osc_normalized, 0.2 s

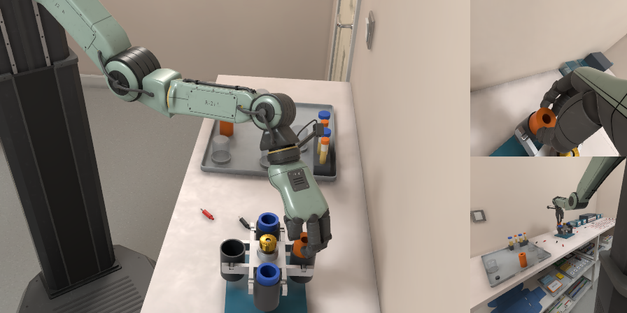R 776 285 152, 2 0 -100, 98 -20 2, 31, tips 18 31 148, 33 81 150, 7 80 149, -14 51 67. Base. Camera 1317 -233 883, -68 44 -58, 54 84 0

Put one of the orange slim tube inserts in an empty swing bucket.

[0.002, 0.001, -0.083, 0.000, 0.000, 0.000, 0.72, 0.000, 0.000, 0.000, 0.000, 0.000, 0.000, 0.000, 0.000, 0.000, 0.000, 0.000, 0.000, 0.000, 0.000, 0.000]
